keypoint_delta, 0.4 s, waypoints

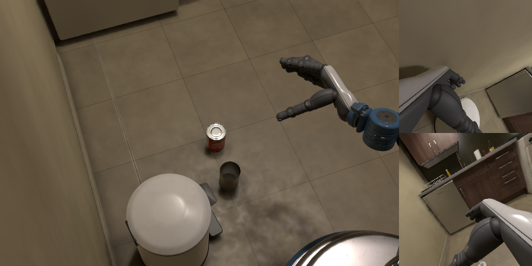R 233 1111 732, -90 40 16, 13 -11 99, 136, tips 21 -15 175, 30 148 177, 6 149 178, -18 150 173, -40 147 146. L -72 1081 207, 8 32 94, 96 -27 1, 136, tips 21 15 175, 30 -148 177, 6 -149 178, -18 -150 173, -40 -147 146. Camera 1734, 0 88 47, 100 0 0

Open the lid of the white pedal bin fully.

R500528499 L500528500
